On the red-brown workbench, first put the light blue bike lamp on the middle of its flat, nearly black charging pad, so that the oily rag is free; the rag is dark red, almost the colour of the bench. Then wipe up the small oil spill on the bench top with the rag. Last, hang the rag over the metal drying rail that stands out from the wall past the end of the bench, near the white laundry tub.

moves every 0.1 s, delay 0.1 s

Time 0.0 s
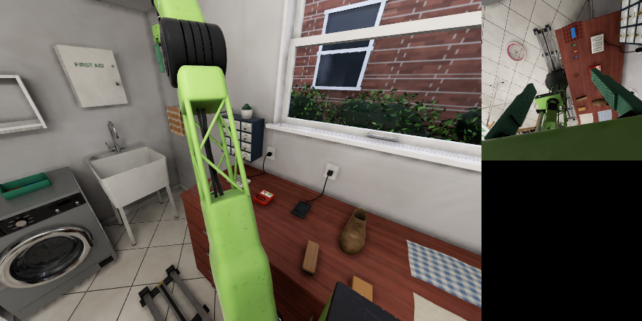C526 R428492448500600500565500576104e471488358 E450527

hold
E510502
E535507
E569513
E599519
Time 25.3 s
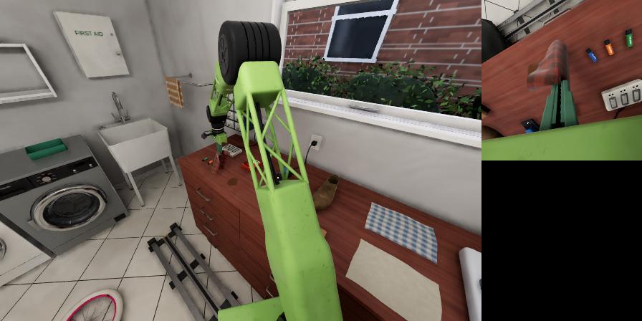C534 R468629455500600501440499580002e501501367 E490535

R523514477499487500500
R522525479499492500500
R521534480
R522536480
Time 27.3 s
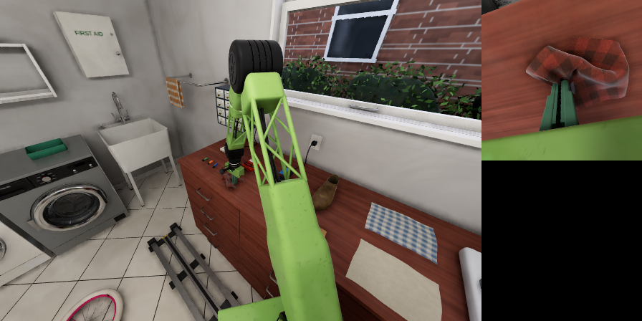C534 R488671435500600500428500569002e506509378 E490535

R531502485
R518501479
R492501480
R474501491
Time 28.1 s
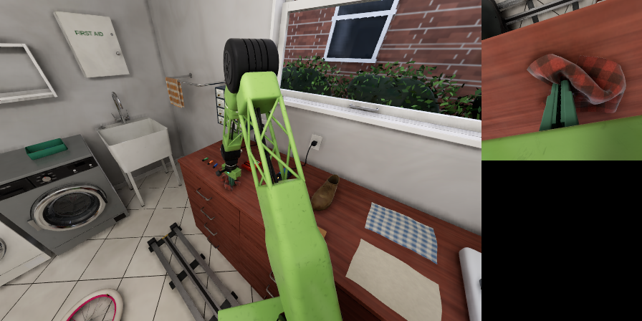C534 R483671434500600500427500569002e503508376 E490535

R511500525
R525501512
R532501496
R531500480
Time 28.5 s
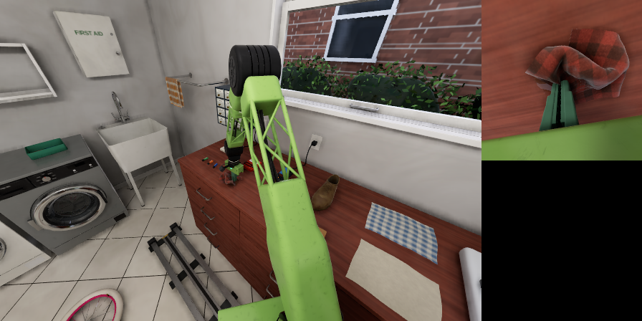C534 R489671441500600500427500569002e506511381 E490535

R523500470
R506500468
R490501474
R476501488
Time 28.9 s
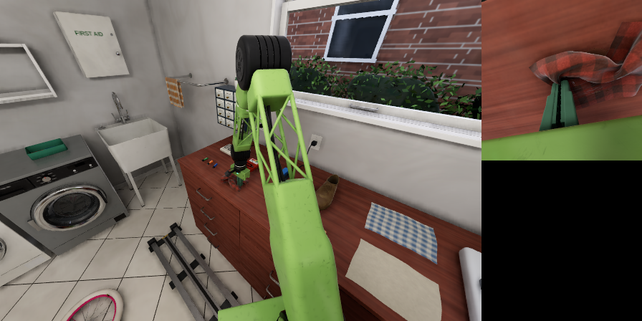C534 R495671429499600500428499569002e511507377 E490535

R468500502
R469501518
R476500529
R492501532500500500500
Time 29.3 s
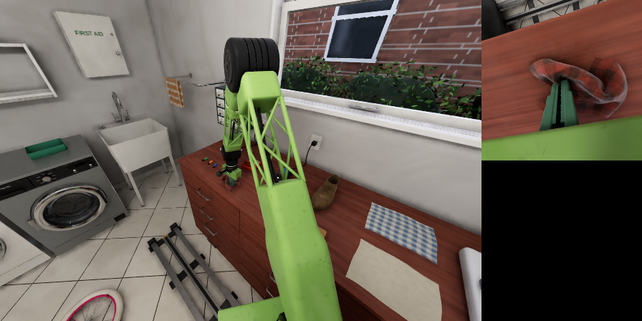C534 R483671433500600500427500569002e503508376 E490535

R507500528
R523501515
R531501499
R532500483
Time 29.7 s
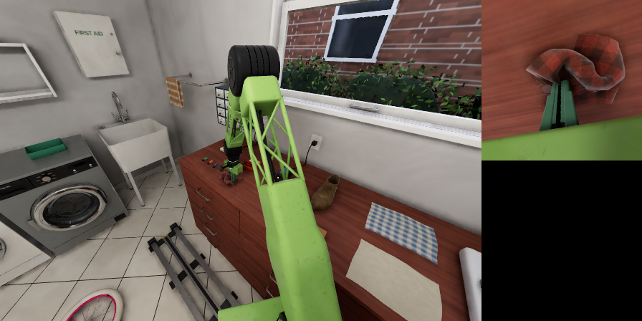C534 R488671441500600500427500569002e505512380 E490535

R526501472
R510500468
R495500471
R479501484
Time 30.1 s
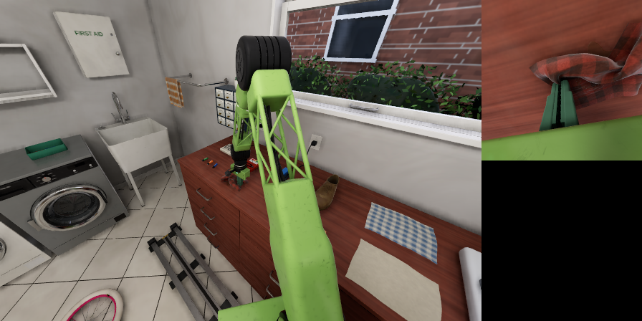C534 R496671430500600500428499569002e511507377 E490535

R470500498
R468501515
R474501527
R488501532
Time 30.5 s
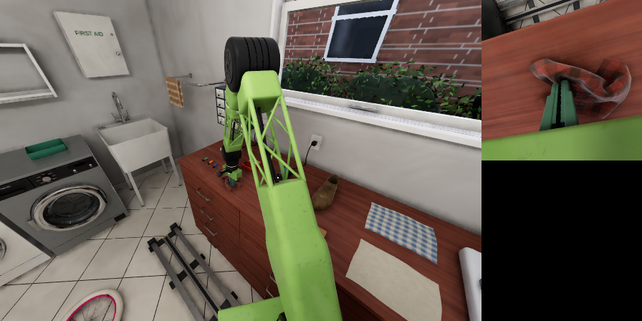C534 R484671432500600500427500569002e503508376 E490535

R503500529
R519501518
R529501504
R533501487
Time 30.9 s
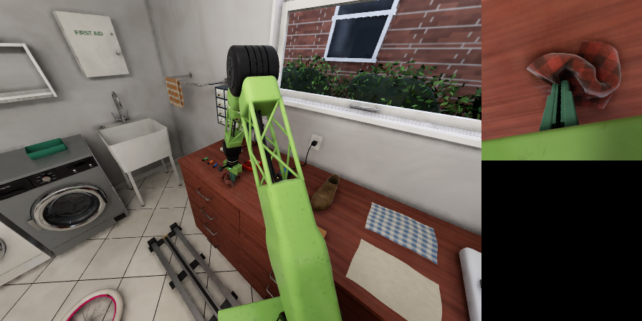C534 R487671442500600500427500569002e505512380 E490535

R528501475
R515500468
R500500469
R483501480
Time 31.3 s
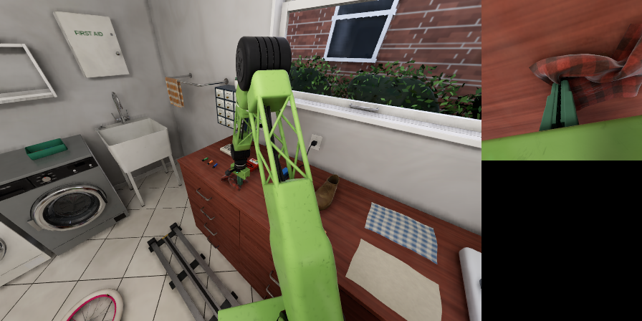C534 R496671431500600500428499569002e511507377 E490535

R471501494
R467500511
R471500524
R484501532
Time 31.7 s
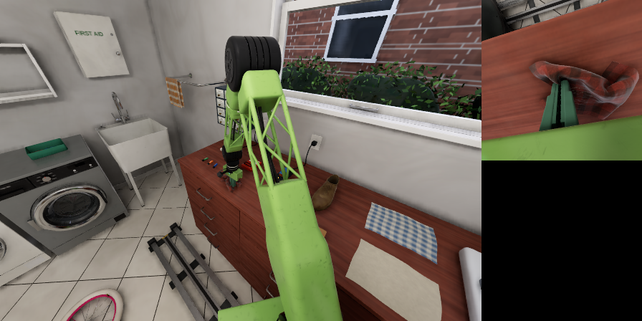C534 R485671431500600500427500569002e504507375 E490535

R493501533
R485501534
R473501533
R479501520
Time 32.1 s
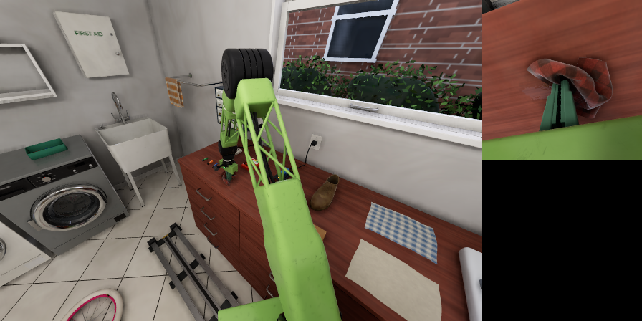C534 R478671445500600500428500569002e501513381 E490535

R493501507
hold
hold
hold
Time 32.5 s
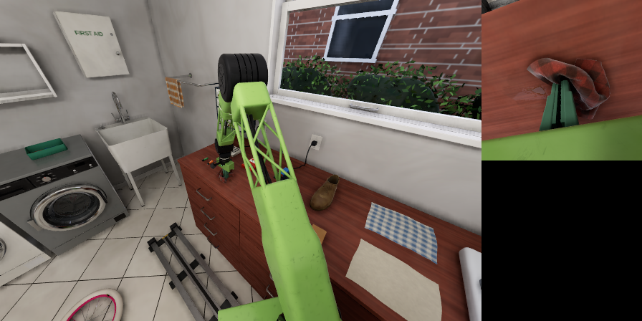C534 R474671449500600500428500569002e498516383 E490535

hold
hold
hold
R518500489
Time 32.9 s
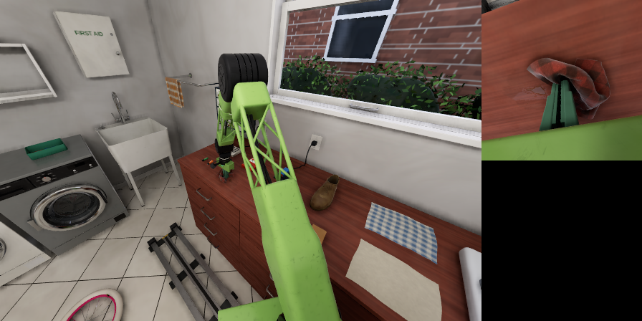C534 R474671449500600500428500569002e498516383 E490535

R535500478
R539500470
R530501468
R514500466
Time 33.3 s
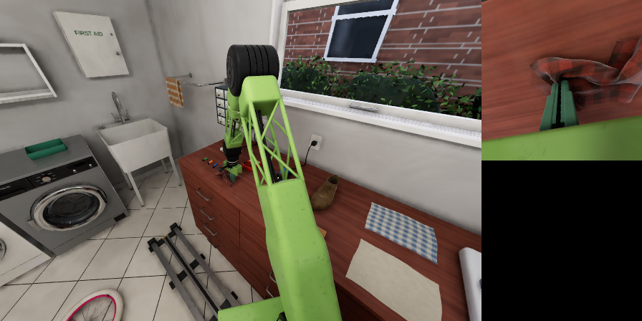C534 R487671439500600500428500569002e504511380 E490535

R497501469
R479500482
R468501498
R467501517
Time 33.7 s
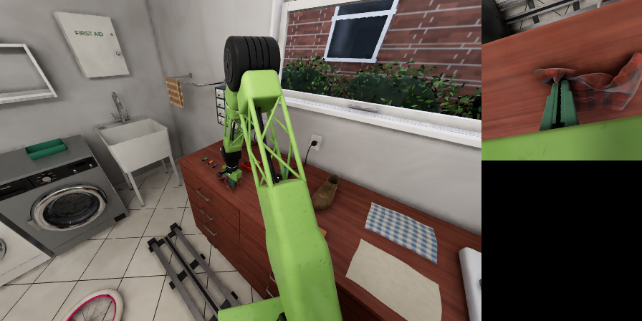C534 R483671429500600500427500569002e503507375 E490535

R474500530
R492501533
R510501528
R526501513
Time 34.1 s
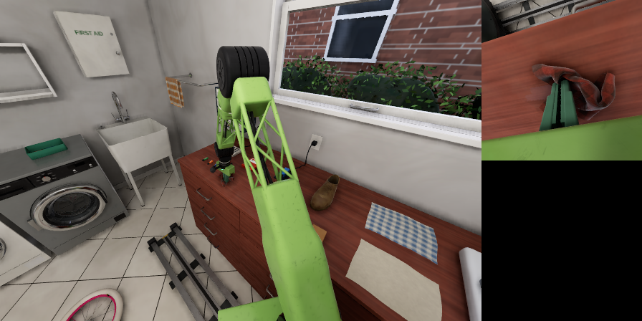C534 R476671441500600500427500569002e498512379 E490535

R534501496
R532501478
R522500468
R502500467
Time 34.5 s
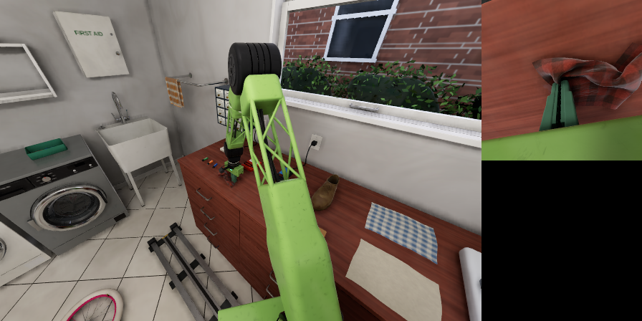C534 R488671437500600500428500569002e505510379 E490535

R485500476
R471501493
R466501511
R472501526
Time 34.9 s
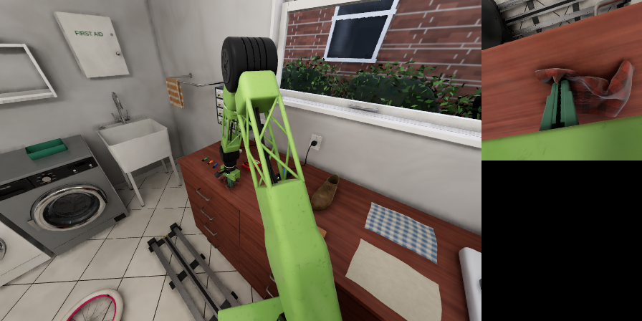C534 R481671430500600500428500569002e502508375 E490535

R484500533
R504501530
R521501519
R532500501
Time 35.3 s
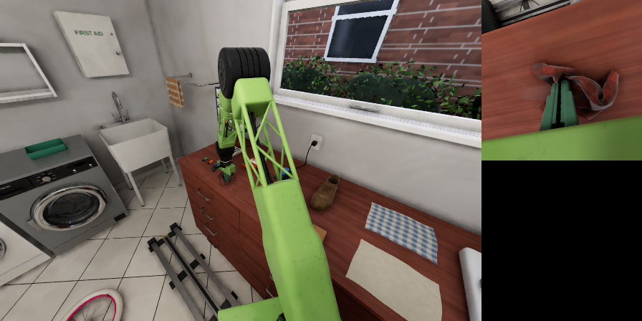C534 R478671442500600500427500569002e499513380 E490535

R534500484
R525500470
R511501466
R490500473
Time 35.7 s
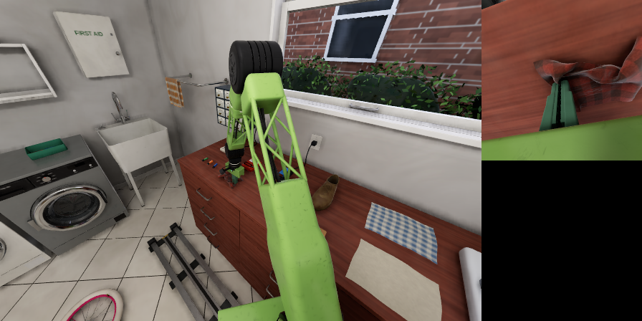C534 R489671434500600500428500569002e506509378 E490535

R474500486
R467501505
R468501522
R480501532
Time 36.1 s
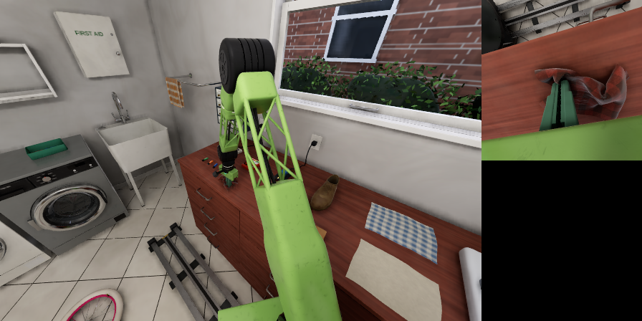C534 R478671432500600500427500569002e500508375 E490535

R493500535
R499501534
R497501529
R497501517
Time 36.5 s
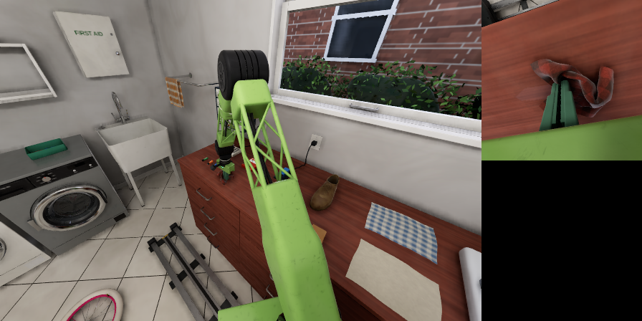C534 R475671446500600500428500569002e498514381 E490535

hold
R500501501
hold
hold
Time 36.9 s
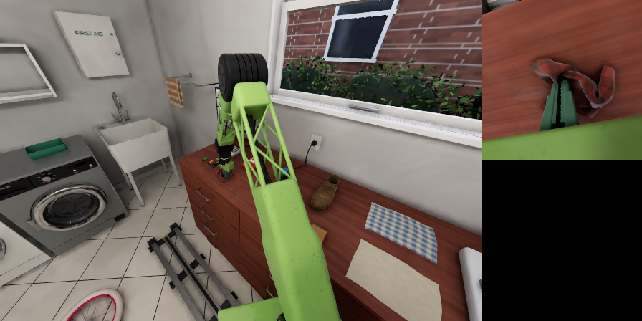C534 R474671449500600500428500569002e498516383 E490535

hold
R499486501
R498471503
R497457503
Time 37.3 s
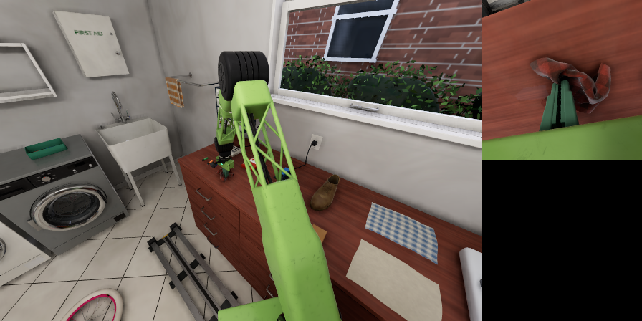C534 R474667449500600500428500569002e498515382 E490535

R496452504
R493448506
R491448508
R489452510
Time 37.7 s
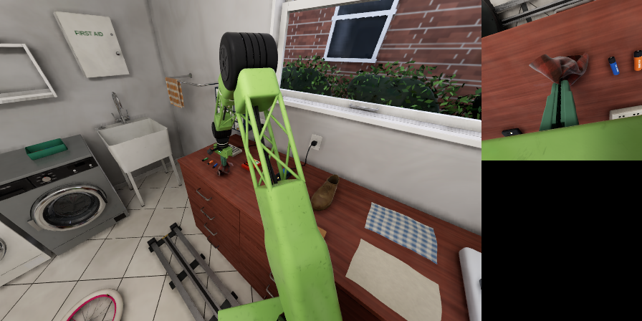C534 R471645452500600500428500569002e501506372 E490535

R489456510
R490467509
R493478507
R497490504
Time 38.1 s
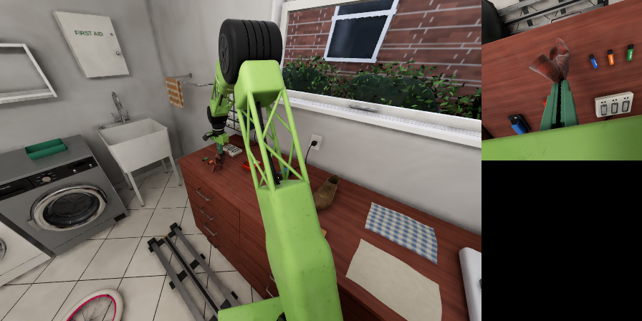C534 R467628455500600500427500569002e501501366 E490535

hold
R500500500
R500500500
hold
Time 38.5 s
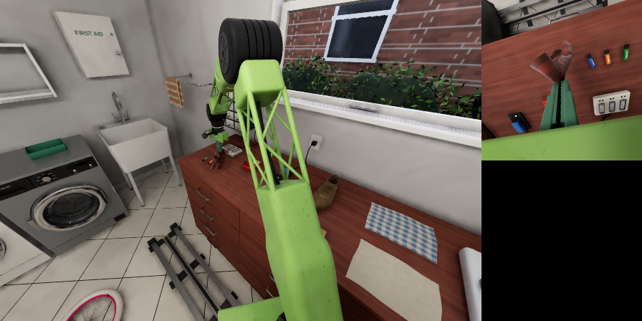C534 R467627456500600500427500569002e501501366 E490535

hold
hold
hold
hold
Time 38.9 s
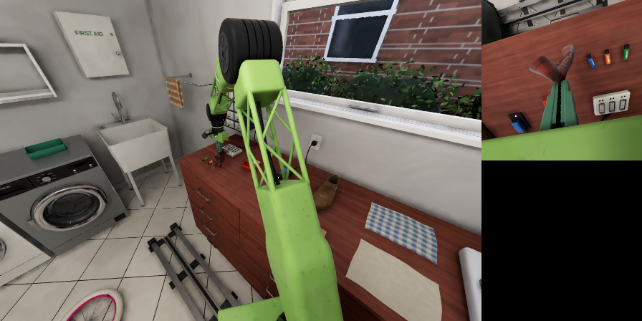C534 R467627456500600500427500569002e502501366 E490535

hold
hold
hold
hold
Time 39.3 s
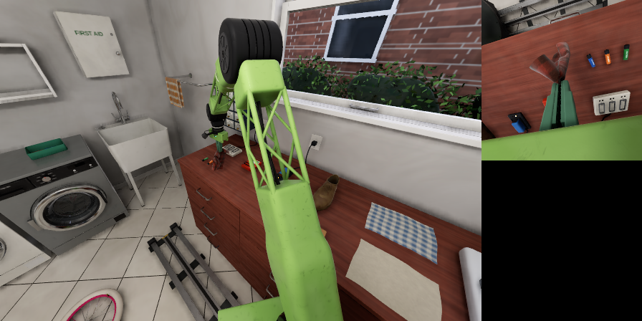C534 R467627456500600500428500569002e502501366 E490535

hold
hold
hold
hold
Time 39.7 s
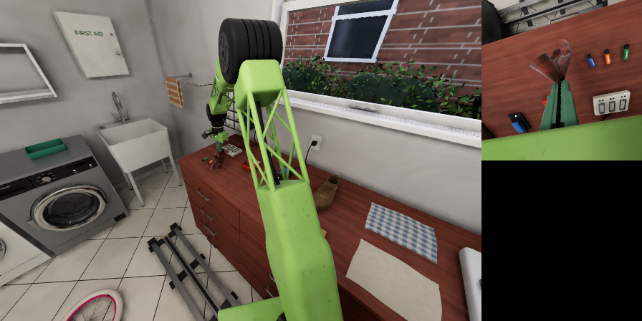C534 R467627456500600500428500569002e501501366 E490535

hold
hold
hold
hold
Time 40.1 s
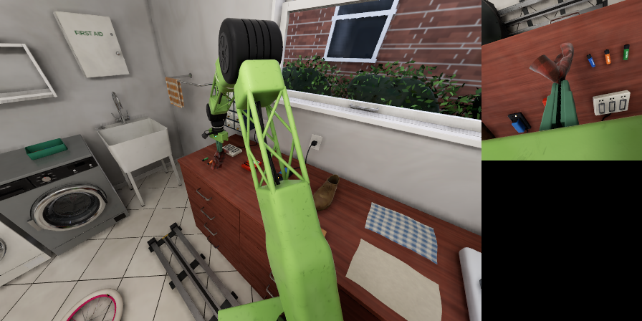C534 R467627456500600500427500569002e501501366 E490535

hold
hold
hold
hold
